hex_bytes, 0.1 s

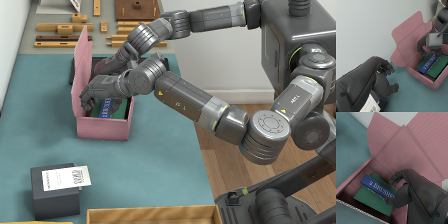R -143 846 1382, 0 99 12, -100 0 3, 41, tips 15 19 125, 24 76 125, 6 74 126, -10 40 64, -21 39 59. L -134 760 1172, -17 95 26, 89 26 -38, 36, tips 15 -22 124, 21 -73 125, 4 -73 125, -12 -74 121, -27 -76 109. Base. Camera 1722, 3 55 84, 100 -5 0

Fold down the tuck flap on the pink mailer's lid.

7D98126E57BC8187E997D8008008008008008008008008008008008007FA7FF80C7F578E7EA7FA89B74FAFD7F488781A8007C380D8007E280D800800800800800800800800800
